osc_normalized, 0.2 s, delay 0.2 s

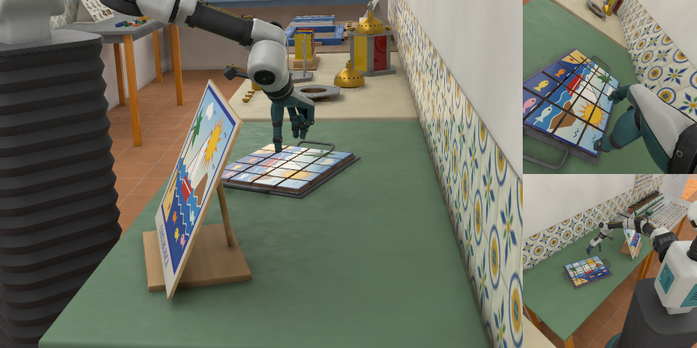R 303 -648 910, 5 3 -100, 93 36 6, 84, tips 15 -3 124, 24 96 125, 7 96 125, -10 41 66, -22 40 59. Base. Camera -714 -1850 1341, 58 75 -31, 78 -62 -4

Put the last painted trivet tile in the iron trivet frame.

[0.076, -0.049, 0.061, -0.012, 0.022, 0.001, -0.74, 0.000, 0.000, 0.000, 0.000, 0.000, 0.000, 0.000, 0.000, 0.000, 0.000, 0.000, 0.000, 0.000, 0.000, 0.000, 0.000, 0.000, 0.000]
